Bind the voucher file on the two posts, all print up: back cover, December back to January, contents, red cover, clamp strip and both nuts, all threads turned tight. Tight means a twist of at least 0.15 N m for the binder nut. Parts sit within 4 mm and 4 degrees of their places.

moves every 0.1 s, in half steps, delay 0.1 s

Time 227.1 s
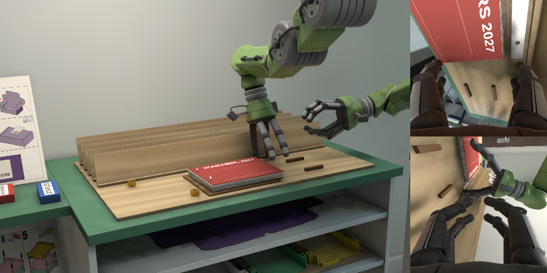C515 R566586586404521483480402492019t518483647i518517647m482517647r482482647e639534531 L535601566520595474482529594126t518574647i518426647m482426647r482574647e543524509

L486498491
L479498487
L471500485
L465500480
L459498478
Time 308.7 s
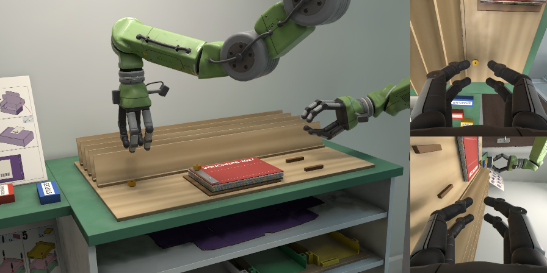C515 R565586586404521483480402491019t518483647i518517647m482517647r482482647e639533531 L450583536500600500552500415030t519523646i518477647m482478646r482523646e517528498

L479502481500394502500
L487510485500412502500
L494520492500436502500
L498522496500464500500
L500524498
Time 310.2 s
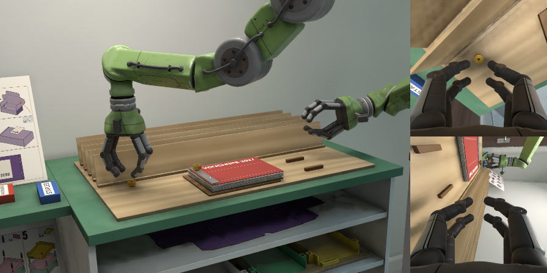C515 R565586586404521483480402491019t518483647i518517647m482517647r482482647e639533531 L445599533500600500597500476030t519523646i518477647m482478646r482523646e513531498

L502508498
L502504498
hold
hold
hold
L502504498
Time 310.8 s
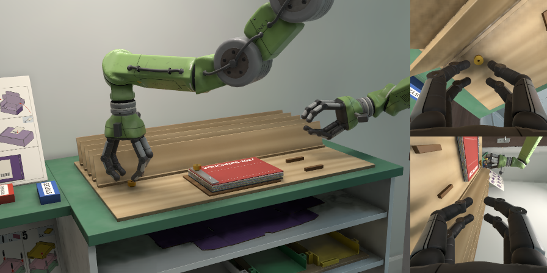C515 R565586586404521483480402491019t518483647i518517647m482517647r482482647e639533531 L445601533500600500597500476030t519523646i518477647m482478646r482523646e513531498

L502512498
L502520498
L500522500500502502500
L500522500
L502516498t500498500i500503500m500502500r500498500
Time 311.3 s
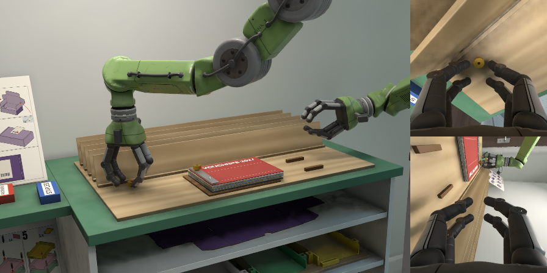C515 R565586586404521483480402491019t518483647i518517647m482517647r482482647e639533531 L445605533500600500597500476030t519523646i518477647m482478646r482523646e513531498

L502508498t500495500i500505500m500504500r500495500
Li500505500m500504500
Lt500495500i500505500m500504500r500495500
L502496498t500495500i500505500m500504500r500495500
Lt500495500i500505500m500504500r500495500
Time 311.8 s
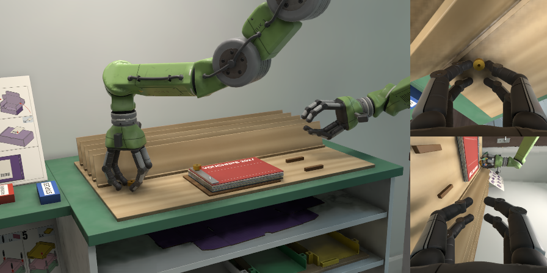C515 R565586586404521483480402491019t518483647i518517647m482517647r482482647e639533531 L445607533500600500597500475018t519517647i518483647m482482646r482517646e513531498

Lt500501500i500501500m500504500r500495500
Li500500499m500504500r500495500
Lm500504500r500495500
Lm500504500r500495500
Lm500504500r500495500
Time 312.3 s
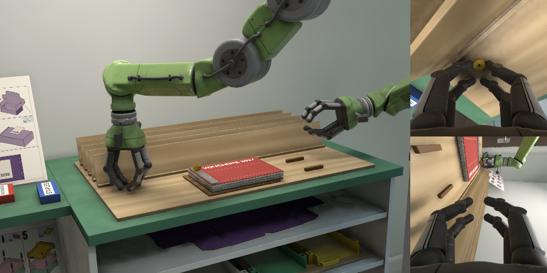C515 R565586586404521483480402491019t518483647i518517647m482517647r482482647e639533531 L445607533500600500597500475019t519518647i518483647m482488646r482510647e513531498

Lm500505500r500495500
Lm500505500
Lm500505500
Lt500496499i500505499m500505498r500494498
Lt500490497i500513496m500512494r500487494
Lt500499500i500501500m500502499r500498499
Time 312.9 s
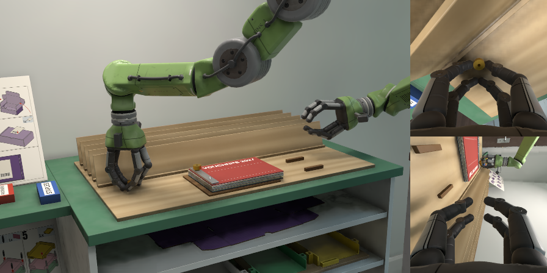C515 R565586586404521483480402491019t518483647i518517647m482517647r482482647e639533531 L445607533500600500597500475019t519518647i518483646m482493647r482506647e513531498

L502494500t500495498i500507498m500509496r500491496
L502488500t500490496i500514494m500516492r500484492
L502478498t500486494i500519491m500521489r500479488
L504470498
L502472498
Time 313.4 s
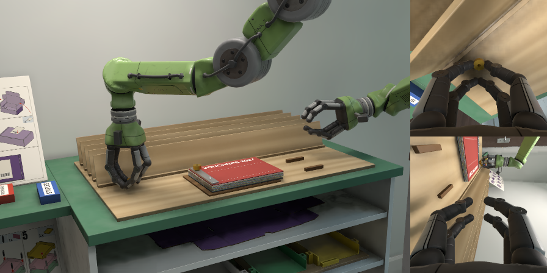C515 R565586586404521483480402491019t518483647i518517647m482517647r482482647e639533531 L445605533499600500597501475014t519515646i518485646m482494646r482505647e513531498

L502478500i500518493
L502488500r500480489
hold
L502498498
hold
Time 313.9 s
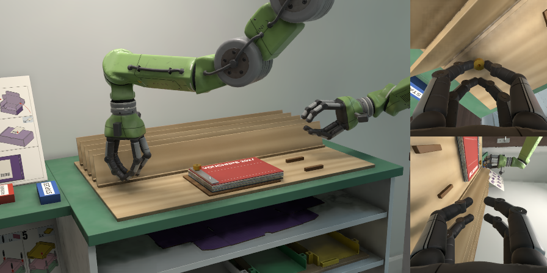C515 R565586586404521483480402491019t518483647i518517647m482517647r482482647e639533531 L445601533499600500597501475014t519515646i518485646m482494646r482504646e514531498

L502496498
L502484498
L502470498
L502446498
L506426498
L518416497500502498500
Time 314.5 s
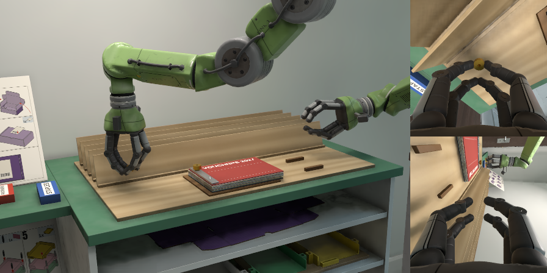C515 R565586586404521483480402491019t518483647i518517647m482517647r482482647e639533531 L445595533499600500597501475014t519515646i518485646m482494646r482504646e514531497

L536424492
L569452483500504498500
L597482477500506500500
L614498471498506500500
L614500471498506498500
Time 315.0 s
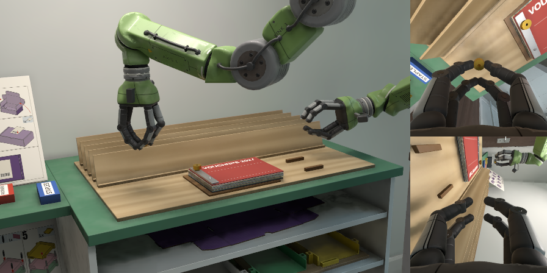C515 R565586586404521483480402491019t518483647i518517647m482517647r482482647e639533531 L457581530499600501596501473014t519515646i518485646m482494646r482504646e524533493

L614500471500506498500e590510454
L611502473500506498500
L607512475498506498500
L593528476498506498500
L559556485500506498500
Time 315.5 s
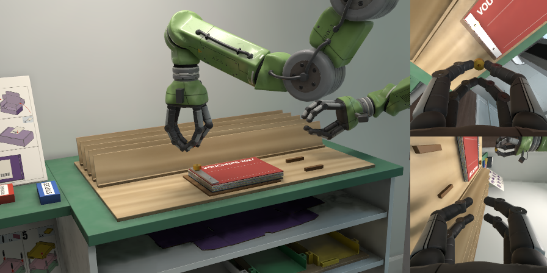C515 R565586586404521483480402491019t518483647i518517647m482517647r482482647e639534531 L482580524499600501595501468014t519515646i518485646m482494646r482504646e548537481

L522576493500506498500
L504568498500504498500
L500544500500504500500
L500518498
hold
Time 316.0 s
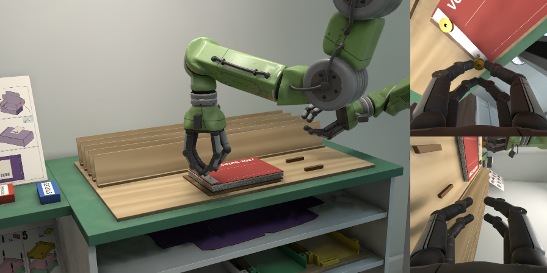C515 R565586586404521483480402492019t518483647i518517647m482517647r482482647e639534531 L492596522500600500593500464014t519515646i518485646m482494646r482504646e554540476

L502498498
hold
hold
L500502502
L502504506
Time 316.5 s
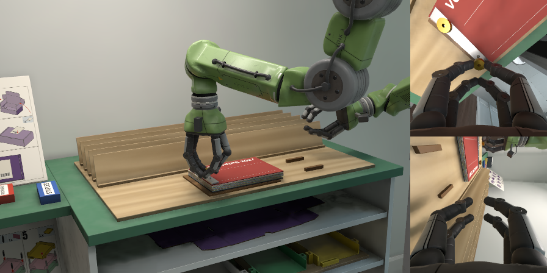C515 R566586586404521483480402491019t518483647i518517647m482517647r482482647e639534531 L493596522500600500593500463014t519515646i518485646m482494646r482504646e555540476

L504504508498500500500
L506504508
L504504506
hold
L502502498
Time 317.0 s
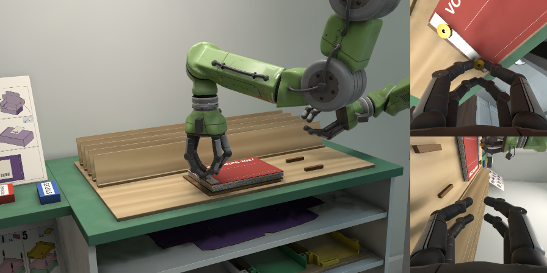C515 R565586586404521483480402491019t518483647i518517647m482517647r482482647e639534531 L493598524500600499593500463014t519515646i518485646m482494646r482504646e554540477

L502502498
L502502498
L500502498
hold
hold
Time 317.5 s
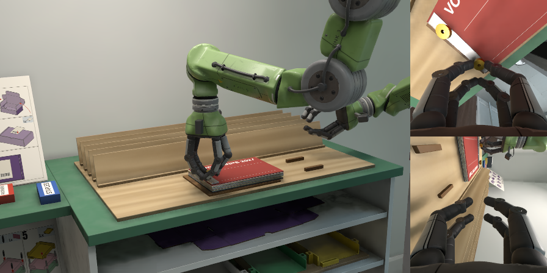C515 R565586586404521483480402491019t518483647i518517647m482517647r482482647e639534531 L493599524500600499593500463014t519515646i518485646m482494646r482504646e554540477

hold
L502500498t500484493i500523489m500525486r500475486
L502502498t500483492i500524488m500526485r500474484
L500502498502500500500
L500502498502504500500
L498500500502524500500
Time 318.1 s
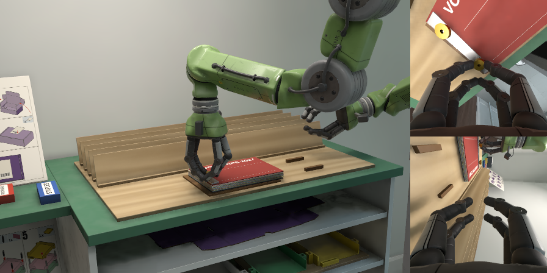C515 R565586586404521483480402491019t518483647i518517647m482517647r482482647e639534531 L493599524500600499593500463013t519515646i518486646m482494646r482504646e554541477

L496500502502550500500
L492498506502580500500
L490498510500604500500
L491498514500618500500
L493498516500622500500
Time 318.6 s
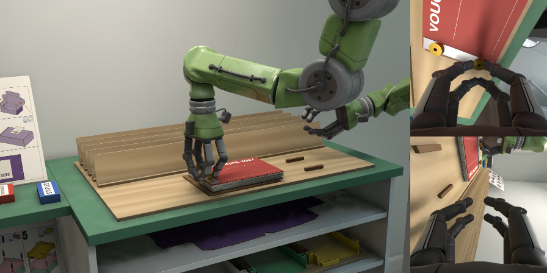C515 R565586586404521483480402491019t518483647i518517647m482517647r482482647e639534531 L491599525500600501570500429013t519515646i518486646m482494646r482504646e552540478

L497498518500622500500
L501498516500620500500
L507498516500620500500
L509498514500620500500
L513498513502620500500
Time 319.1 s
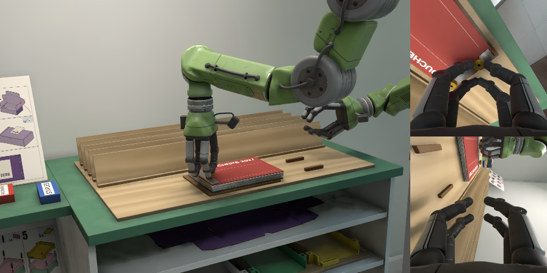C515 R565586586404521483480402491019t518483647i518517647m482517647r482482647e639534531 L490599530500600500461500408013t519515646i518486646m482494646r482504646e549539480

L515498511502620500500
L518498507500620500500
L518498503500620500500
L520498499500620500500
L518498495500620500500e510484490
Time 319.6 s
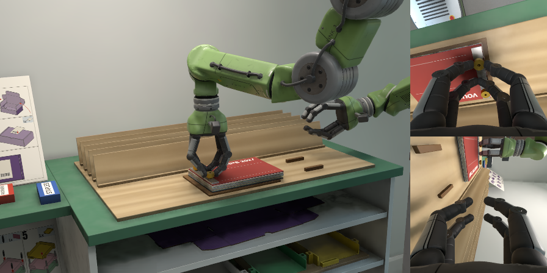C515 R565586586404521483480402491019t518483647i518517647m482517647r482482647e639534531 L494600532500600500401500489013t519515646i518485646m482494646r482504646e550537480

L516498491500620500500
L517498489500620500500
L513498485500622500500
L509498482500622500500
L507498480500620500500
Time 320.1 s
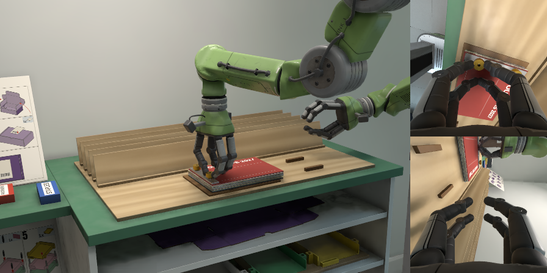C515 R566586586404521483480402491019t518483647i518517647m482517647r482482647e639533531 L498600531500600499434500575013t519515646i518486646m482494646r482504646e553534477

L503498480500620500500
L499498480500620500500
L495496482500620500500
L491498484500620500500
L489498485500618500500
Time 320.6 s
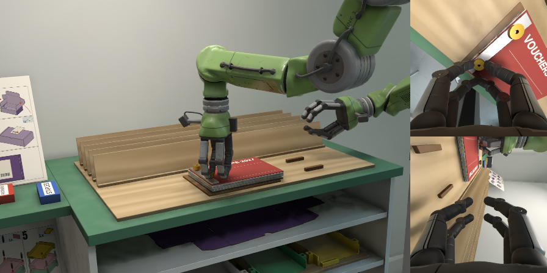C515 R565586586404521483480402491019t518483647i518517647m482517647r482482647e639533531 L499599526500600500543500590013t519515646i518486646m482494646r482504646e556531475

L488498489502598500500
L492498492500572500500t500487495i500519492m500520490r500480489
L496496496500540500500t500496499i500507498m500507497r500493497
L500494498500510500500t500501500i500499500m500499500r500501500
L504494500500478500500i500499500m500499500r500501500
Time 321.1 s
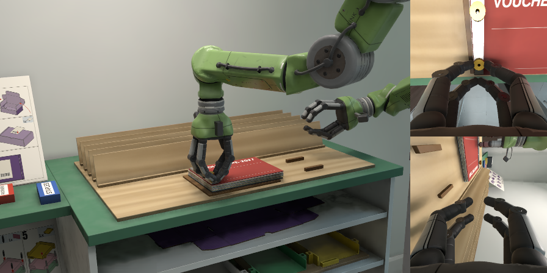C515 R565586586404521483480402491019t518483647i518517647m482517647r482482647e639533531 L496599524500600500593500536014t519515646i518485646m482494646r482505647e556529475

L508496502500450500500t500501499i500499499m500499499r500501499
L512498505500418502500t500502499i500498499m500498499r500502499
L514500509500392502500t500506500i500495500m500493500r500507500
L511500515500380500500t500508500i500493500m500488500r500513500
L509500516502378500500t500505501i500496501r500512501
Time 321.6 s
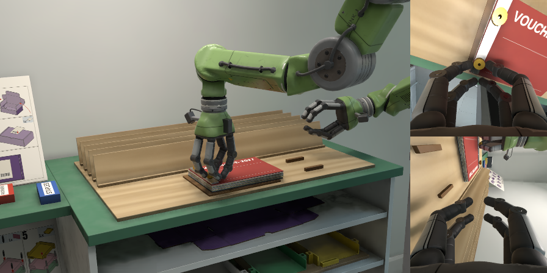C515 R565586586404521483480402491019t518483647i518517647m482517647r482482647e639533531 L498599525499600500570501571020t519519646i518482646m482491646r482508646e556531474

L505500516500378500500t500500501i500499500m500493500r500508500
L501498516500378500500t500497500i500502500r500504500
L495498516500378500500t499496500
L493498516500378500500i500501500
L489498514500378500500t500499500
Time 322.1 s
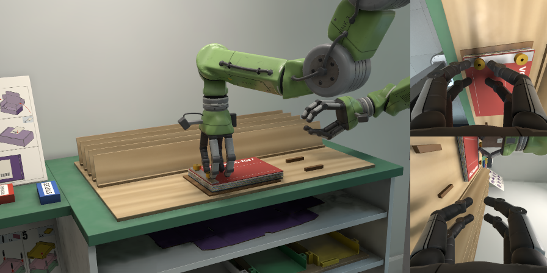C515 R565586586404521483480402491019t518483647i518517647m482517647r482482647e639533531 L499599529500600499471501596028t519522647i518478646m482480646r482520647e554534476

L488500509500378500500
L484500507500378500500
L482498503500378500500
L482498499500378502500
L484498495500378502500
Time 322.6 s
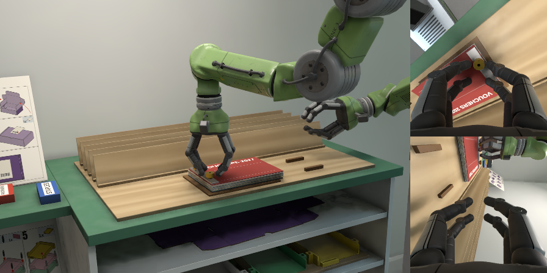C515 R565586586404521483480402492019t518483647i518517647m482517647r482482647e639533531 L495599532501600499400501508026t519521647i518479646m482479646r482521647e550536480

L484500491500378500500
L487498487502378500500
L487498483500378500500
L491500482500378500500
L495500482500378500500
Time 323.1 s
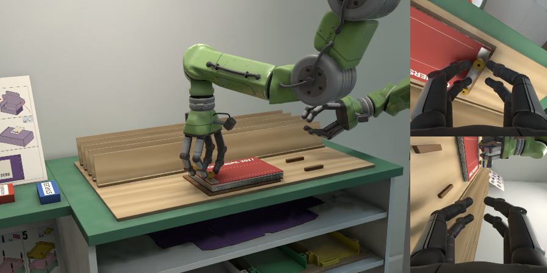C515 R565586586404521483480402491019t518483647i518517647m482517647r482482647e639533531 L491599531500600500437500422026t519521647i518479646m482479646r482521647e550538480

L501500480500378500500
L505498480500378500500
L507498480500378500500
L511498483500378500500
L515500485500382500500t500497500i500502500m500502500r500497500
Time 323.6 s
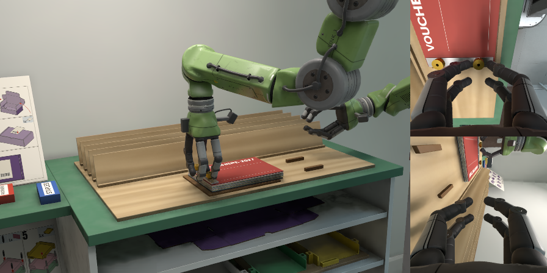C515 R565586586404521483480402491019t518483647i518517647m482517647r482482647e639533531 L491599526500600501549500413026t519521647i518479646m482479646r482521647e552540478

L514500491500402500500t500495500i500504500m500504500r500495500
L510500494500428500500r500495500
L506498496500460500500t500495500i500504500m500504500r500495500
Lt499500500i500504500m500504500r500495500
Lt500501500i500499500m500504500r500495500
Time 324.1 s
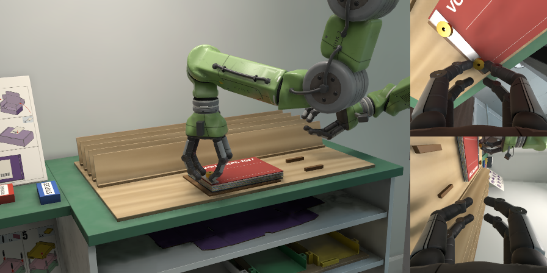C515 R565586586404521483480402491019t518483647i518517647m482517647r482482647e639533531 L493599524500600500595500470017t519516647i518483646m482483646r482516647e554541476

Lt500501500m500504500r500495500
L500500498500500500500m500504500r500495500
L502500498500492500500m500504500r500495500
L502500498500484500500m500504500r500495500
L504500498500480500500m500504500r500495500
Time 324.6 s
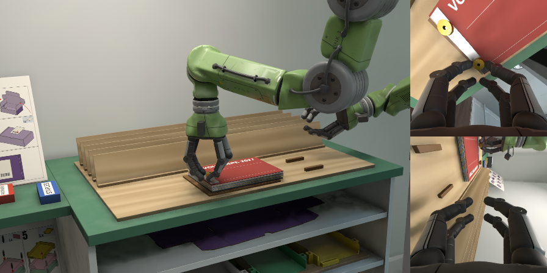C515 R565586586404521483480402491019t518483647i518517647m482517647r482482647e639533531 L493599523500600500596500472019t518517647i518482646m482489646r482509647e554541476

L502500498500482500500m500504500
L502500498500488500500m500505500
Lt500495499i500505499m500505498r500493497
Lt500488495i500515494m500514492r500484491
Lt500482492i500524489m500523486r500475485
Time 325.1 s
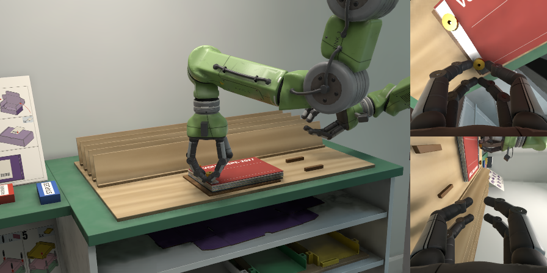C515 R565586586404521483480402491019t518483647i518517647m482517647r482482647e639533531 L494599523500600500599500484019t518517647i518482646m482492647r482506648e555541476

Lt500482491i500524488m500524485r500474484
L500498500500504500500i500524489m500524486
L496496500500524500500t500483492
L492496502500550500500
L488498503502582500500
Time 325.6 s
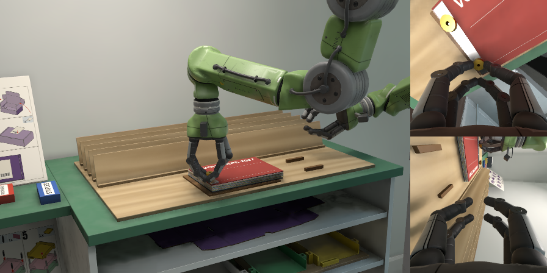C515 R565586586404521483480402491019t518483647i518517647m482517647r482482647e639533531 L494599523500600500598500478013t518514646i518485645m482494645r482504646e554541476

L486498507502606500500
L487496511500618502500
L491496516500622502500
L493498516500622500500
L497498518500622498500
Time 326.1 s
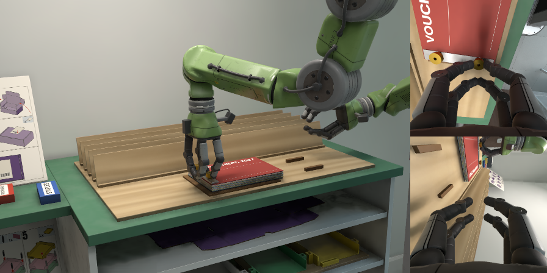C515 R565586586404521483480402491019t518483647i518517647m482517647r482482647e639533531 L490599526500600500543500410013t519514646i518485645m482494645r482504646e551540479

L503498518500622500500e492486508
L507496516502622500500
L511496515502622500500
L513498513500622500500
L515498511500622500500
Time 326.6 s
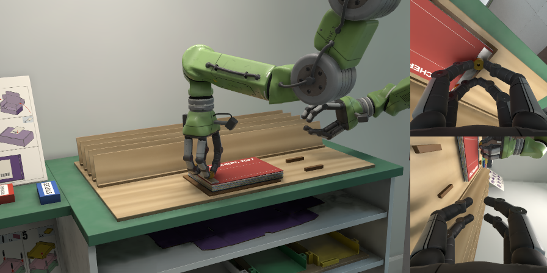C515 R565586586404521483480402491019t518483647i518517647m482517647r482482647e639533531 L491599531500600500441500419013t519514646i518485645m482494645r482504646e550538480

L518498507500622500500
L520498503500622500500
L520498497500622500500
L520496493500622500500
L518496491500622500500
